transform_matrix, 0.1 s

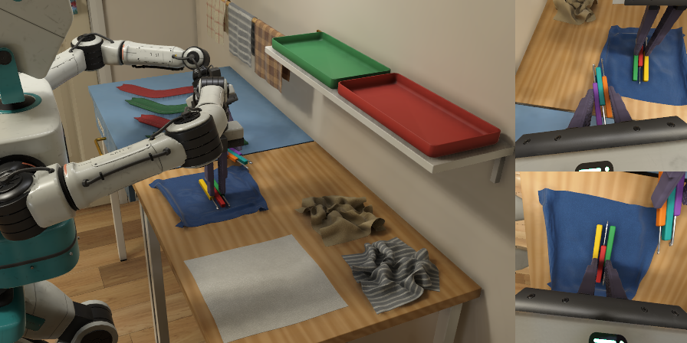R 480 19 806, 0 1 -100, 100 0 0, 17. L 570 158 829, 15 -55 -82, -97 -26 0, 33. Base. Camera 96 -1138 1554, 34 80 -50, 92 -39 0
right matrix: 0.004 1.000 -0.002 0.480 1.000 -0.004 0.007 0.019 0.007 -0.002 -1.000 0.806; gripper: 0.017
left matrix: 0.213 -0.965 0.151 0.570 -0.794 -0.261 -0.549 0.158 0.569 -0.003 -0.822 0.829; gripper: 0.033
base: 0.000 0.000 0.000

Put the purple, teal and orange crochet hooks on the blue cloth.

right matrix: 0.004 1.000 -0.002 0.480 1.000 -0.004 0.007 0.019 0.007 -0.002 -1.000 0.812; gripper: 0.025
left matrix: 0.213 -0.965 0.151 0.570 -0.794 -0.261 -0.549 0.158 0.569 -0.003 -0.822 0.830; gripper: 0.026
